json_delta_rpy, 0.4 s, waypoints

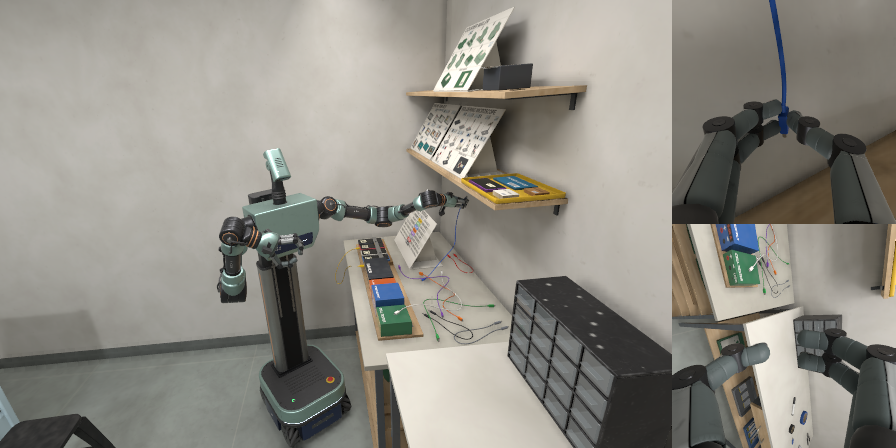R 567 -166 1293, 29 80 -53, 34 43 84, 24, tips 0 -21 129, 12 20 131, -12 20 131. L 461 805 1239, 6 97 -24, -96 12 24, 3, tips 0 10 145, 12 -10 147, -12 -10 147. Base. Camera 1542 -608 1800, -80 49 -35, 54 84 -8

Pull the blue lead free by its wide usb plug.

{"right": {"thumb": {"thumb_x": 0.0, "thumb_y": -0.1, "thumb_z": -0.1}, "index": {"index_x": 0.0, "index_y": 0.1, "index_z": -0.1}, "middle": {"middle_x": 0.0, "middle_y": 0.0, "middle_z": -0.1}}, "left": {"position": {"x": 0.9, "y": -1.9, "z": 22.0}, "rotation": {"roll": 3.8, "pitch": -0.5, "yaw": 0.5}, "grip": 0.00, "thumb": {"thumb_x": 0.0, "thumb_y": -13.0, "thumb_z": -6.0}, "index": {"index_x": 0.0, "index_y": 10.0, "index_z": -4.0}, "middle": {"middle_x": 0.0, "middle_y": 11.0, "middle_z": -4.9}}, "base": {"forward": 0.0, "left": -0.3, "turn_left": 0.0}}
